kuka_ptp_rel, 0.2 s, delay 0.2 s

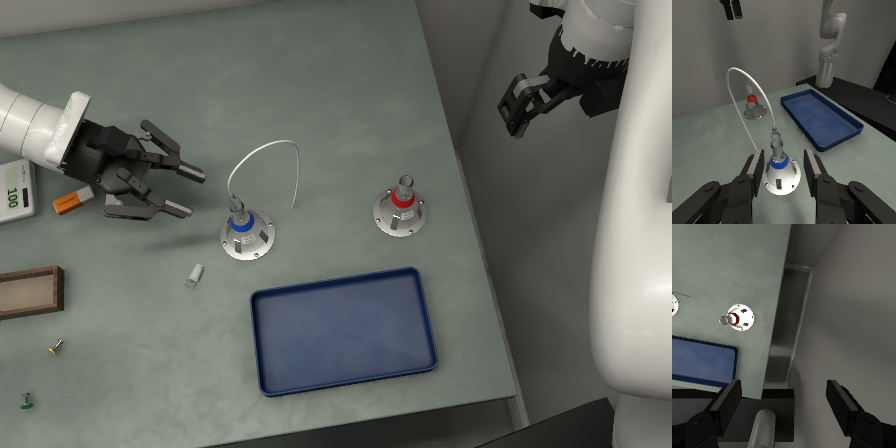R joints 33 22 67 84 -21 87 -147, 471 -414 283, 0 0 -100, 0 -100 0, 85. L joints -3 73 -38 36 -24 98 111, 595 22 155, -50 -74 -45, -81 58 -5, 43. Camera 196 -62 886, 36 -12 -93, -34 -94 -1

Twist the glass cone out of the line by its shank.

L: PTP_REL {A1 -0.13, A2 0.03, A3 -0.42, A4 3.98, A5 -1.19, A6 -3.99, A7 -0.05}
L: GRIP(29.3)
